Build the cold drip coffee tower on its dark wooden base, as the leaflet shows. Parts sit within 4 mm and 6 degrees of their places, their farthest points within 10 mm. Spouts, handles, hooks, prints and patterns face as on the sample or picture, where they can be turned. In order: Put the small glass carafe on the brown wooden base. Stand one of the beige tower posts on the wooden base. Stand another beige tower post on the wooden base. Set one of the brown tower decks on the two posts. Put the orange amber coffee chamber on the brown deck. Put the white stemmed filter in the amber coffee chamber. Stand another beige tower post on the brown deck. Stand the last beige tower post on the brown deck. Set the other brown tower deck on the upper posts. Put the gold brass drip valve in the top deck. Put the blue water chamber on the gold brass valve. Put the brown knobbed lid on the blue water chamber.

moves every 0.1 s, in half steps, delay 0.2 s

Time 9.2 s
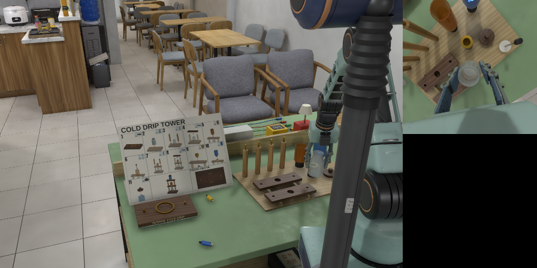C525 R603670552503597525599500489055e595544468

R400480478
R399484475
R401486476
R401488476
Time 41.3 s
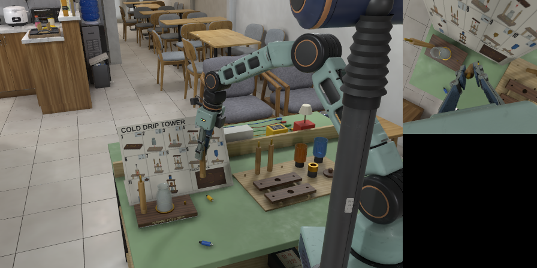C525 R493651531479597512550500587021e565550465

R448554465
R468548479
R487534491
R498516498
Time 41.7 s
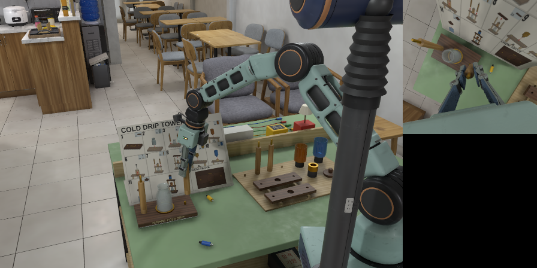C525 R482662524480597512550500587021e557555465

hold
R500500500
hold
hold
hold
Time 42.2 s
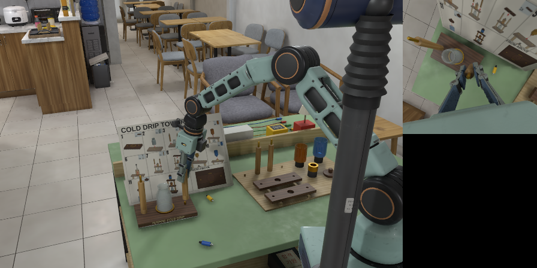C525 R482664523479597512550500587021e556556466

hold
R498502500
R498506500
R498510500
R498510500
R498510500
R498512500
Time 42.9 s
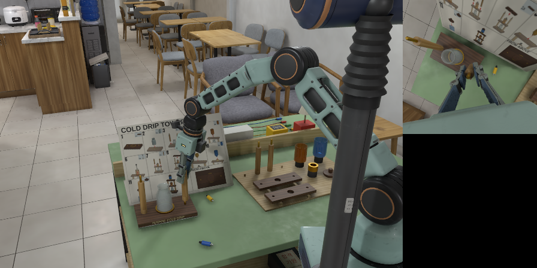C525 R481666523479597512550500587021e555557466

R500512500
R500512500
R502514500
R502516500
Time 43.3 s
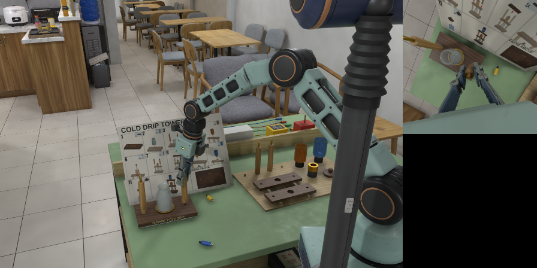C525 R481668523479597512550500587021e555558467

R502518498
R502522498
R502524498
R502526498
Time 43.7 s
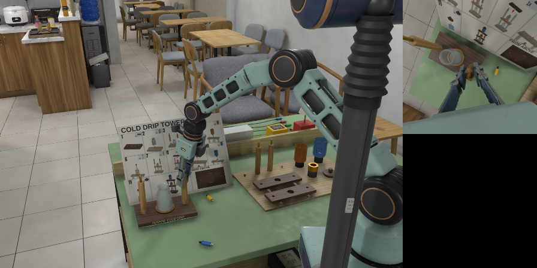C525 R481669523478597513550500587021e554558467

R502528498
R502526498
R500502502500500500500
R500498500
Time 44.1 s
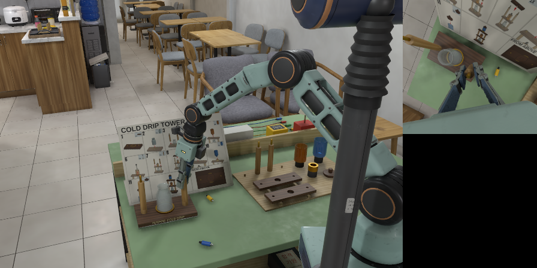C525 R481671523478597513550500587021e554559468

hold
hold
hold
hold
